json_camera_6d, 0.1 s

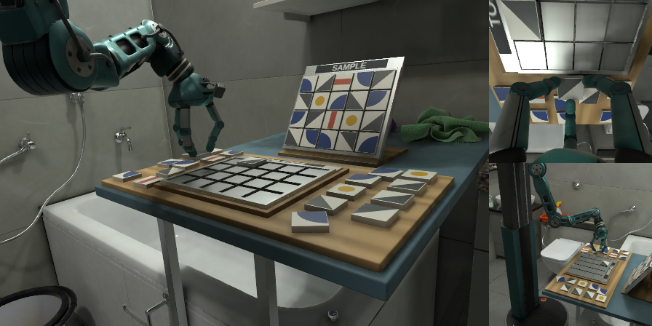R -107 -36 761, 10 97 22, -94 16 -30, 43, tips 0 -27 153, 27 15 153, -27 15 152. Base. Camera 211, -8 -97 -24
{"arm": {"position": [-0.107, -0.036, 0.761], "rotation": [0.324, 0.178, -0.929, -0.941, 0.162, -0.297], "gripper": 0.043, "thumb": [0.000, -0.027, 0.153], "index": [0.027, 0.015, 0.153], "middle": [-0.027, 0.015, 0.152]}, "base": [0.000, 0.000, 0.000]}

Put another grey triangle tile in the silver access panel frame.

{"arm": {"position": [-0.067, -0.034, 0.747], "rotation": [0.317, 0.184, -0.930, -0.943, 0.165, -0.289], "gripper": 0.028, "thumb": [0.000, -0.020, 0.150], "index": [0.017, 0.010, 0.150], "middle": [-0.022, 0.013, 0.150]}, "base": [0.000, 0.000, 0.000]}
